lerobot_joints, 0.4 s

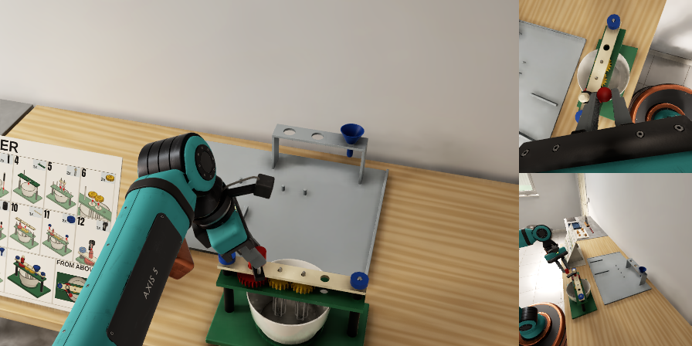R joints -8 -27 113 -25 79 -116, 442 -39 1079, 31 -37 -88, -81 -58 -4, 21. Base. Camera -219 -282 1801, 74 26 -62, 33 -94 0
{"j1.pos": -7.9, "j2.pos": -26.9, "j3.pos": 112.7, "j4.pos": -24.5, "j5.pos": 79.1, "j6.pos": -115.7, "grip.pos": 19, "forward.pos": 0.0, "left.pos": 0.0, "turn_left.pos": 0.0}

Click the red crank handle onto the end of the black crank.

{"j1.pos": -7.8, "j2.pos": -27.1, "j3.pos": 113.9, "j4.pos": -24.6, "j5.pos": 78.2, "j6.pos": -115.4, "grip.pos": 0, "forward.pos": 0.0, "left.pos": 0.2, "turn_left.pos": 0.0}
